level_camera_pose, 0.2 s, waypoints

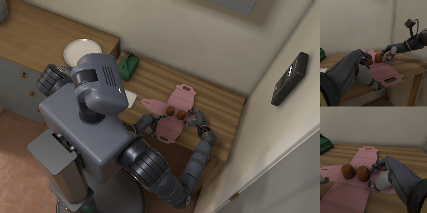R 285 1430 750, -55 75 38, 46 -12 88, 33, tips 16 23 124, 23 70 125, 7 71 126, -10 40 66, -21 39 59. L 146 1409 682, 79 61 5, -34 50 -80, 73, tips 15 13 123, 15 -106 124, 6 -43 74, -10 -41 65, -21 -39 59. Base. Camera 1448, 9 87 49, 99 -10 0
R571857438445575538546488588033t500500500i500500500m500500500r500500500l500500500 L536852421579561505466550420073t500500500i500500500m500500500r500500500l500500500 B500500500

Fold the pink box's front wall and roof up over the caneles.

R571860437445575536545491589036t496496500m499499500 L538844424579561505466550420072t500499501
